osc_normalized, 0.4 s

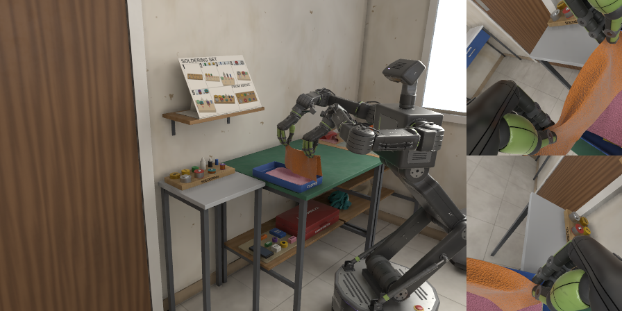R 525 -163 201, -1 -1 -100, 96 29 -1, 0, tips 16 38 125, 22 51 126, 4 50 126, -13 47 122, -28 49 110. L 449 -20 187, 2 1 -100, -100 -7 -2, 0, tips 15 -37 126, 20 -52 126, 4 -52 127, -13 -47 122, -28 -49 109. Base. Camera 972 1560 711, -10 -95 -31, -99 11 0

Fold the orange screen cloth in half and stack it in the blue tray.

[0.037, -0.019, -0.001, 0.001, 0.002, 0.014, 1.00, 0.000, 0.000, 0.000, 0.000, 0.000, 0.000, 0.000, 0.000, 0.000, 0.000, 0.000, 0.000, 0.000, 0.000, 0.000, 0.030, -0.019, -0.006, 0.002, 0.001, 0.014, 1.00, 0.000, 0.000, 0.000, 0.000, 0.000, 0.000, 0.000, 0.000, 0.000, 0.000, 0.000, 0.000, 0.000, 0.000, 0.000, 0.000, 0.000, 0.000]
